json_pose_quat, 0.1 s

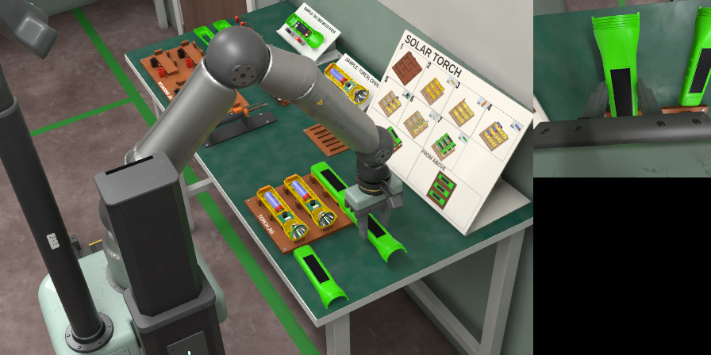R -77 -460 71, 0 -1 -100, -2 100 -1, 40. Camera -1019 140 1206, 70 -28 -66, -44 -90 -9
{"arm": {"position": [-0.077, -0.460, 0.071], "rotation": [0.001, 0.012, -1.000, 0.003], "gripper": 0.040}}

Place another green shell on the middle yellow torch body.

{"arm": {"position": [-0.033, -0.446, 0.083], "rotation": [0.000, 0.012, -1.000, 0.000], "gripper": 0.032}}
